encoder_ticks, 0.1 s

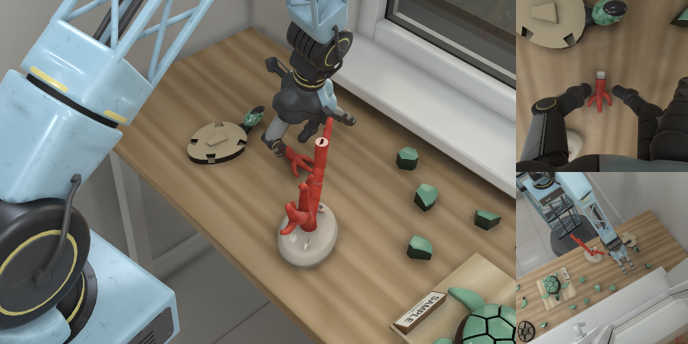R joints 1 51 9 107 13 19 4, 706 114 48, 6 19 -98, 98 -21 2, 36, tips 0 -31 175, 30 125 157, 0 29 178, -30 125 157. Torso joints 560. Base. Camera -104 -457 945, 55 45 -71, 64 -77 1
2062,2624,2146,3262,2198,2265,2088,36,0,-31,175,30,125,157,0,29,178,-30,125,157,560,0,0,2048

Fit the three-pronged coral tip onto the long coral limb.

2076,2632,2156,3261,2199,2261,2079,36,0,-31,175,30,125,157,0,29,178,-30,126,157,560,0,0,2048
